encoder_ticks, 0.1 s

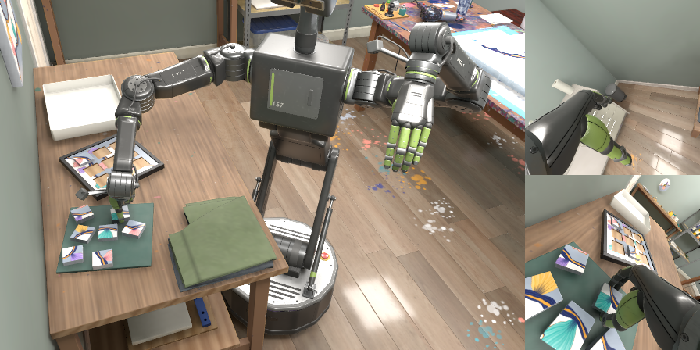R joints 84 44 -108 65 -95 103 -15, 472 -422 827, 1 0 -100, -79 -61 -1, 51, tips 15 13 124, 23 80 125, 7 80 125, -10 40 66, -21 39 60. L joints 129 50 -84 82 90 -98 32, 498 298 1294, 0 0 -100, -100 0 0, 96, tips 15 12 123, 21 -106 124, 4 -106 125, -13 -107 122, -28 -104 102. Torso joints 407. Base. Camera 1339 241 1871, -74 -19 -65, -30 95 6
3003,2547,817,2789,970,3218,1873,51,15,13,124,23,80,125,7,80,125,-10,40,66,-21,39,60,3516,2617,1092,2978,3075,937,2411,96,15,12,123,21,-106,124,4,-106,125,-13,-107,122,-28,-104,102,407,0,0,2048

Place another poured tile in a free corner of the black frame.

3003,2547,817,2789,970,3218,1873,33,16,36,121,23,68,124,6,70,123,-10,40,63,-20,39,57,3516,2617,1092,2978,3075,937,2411,96,15,12,123,21,-106,124,4,-106,125,-13,-107,122,-28,-104,102,407,0,0,2048
